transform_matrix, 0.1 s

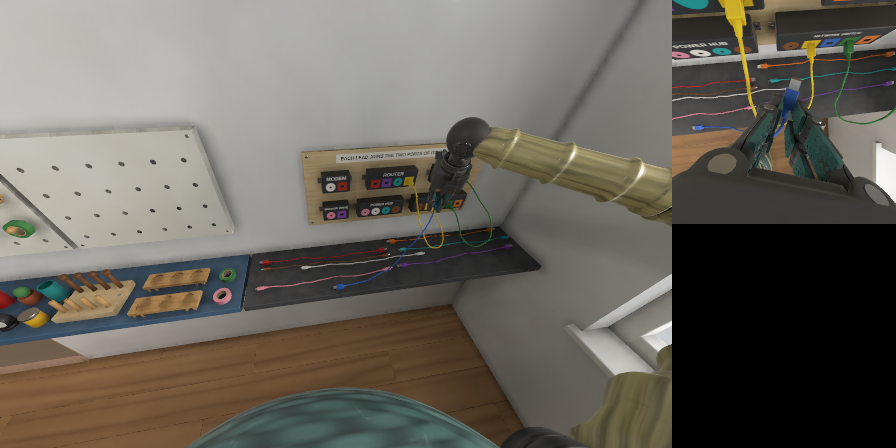R 663 -391 1032, 28 -9 -96, -35 -94 -1, 14. Base. Camera 134 -12 1432, 76 -10 -65, -13 -99 0
matrix: 0.893 -0.352 0.279 0.663 -0.341 -0.936 -0.090 -0.391 0.293 -0.015 -0.956 1.032; gripper: 0.014
base: 0.000 0.000 0.000

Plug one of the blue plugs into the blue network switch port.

matrix: 0.922 -0.215 0.321 0.670 -0.207 -0.977 -0.058 -0.434 0.326 -0.013 -0.945 1.000; gripper: 0.000
base: 0.000 0.000 -0.001
